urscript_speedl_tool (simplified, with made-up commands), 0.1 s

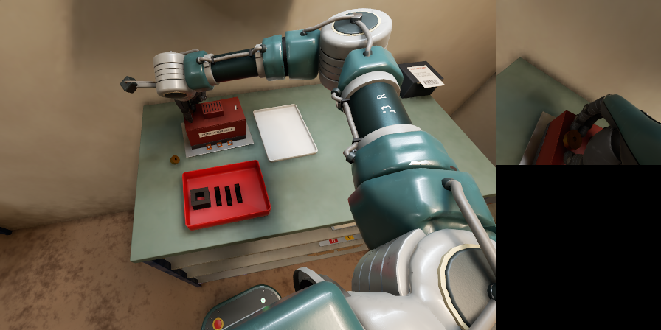R -168 482 488, 1 100 -1, -8 1 100, 27, tips 15 24 125, 23 66 125, 7 65 124, -10 43 56, -22 42 51. Base. Head -24 57. Camera 597, 0 84 54, 100 0 0

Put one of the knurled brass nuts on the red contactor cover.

speedl(in_tool([0.007, 0.001, -0.005, -0.06, -0.03, -2.00]), a=5)
rq_move(152)
set_thumb([0.006, 0.016, 0.008])
set_index([0.000, 0.000, 0.000])
set_middle([0.000, 0.010, 0.000])
set_ring([0.000, -0.010, 0.010])
set_little([0.000, 0.010, -0.010])
set_base([0.000, 0.000, 0.00])
set_head([0.00, 0.00])
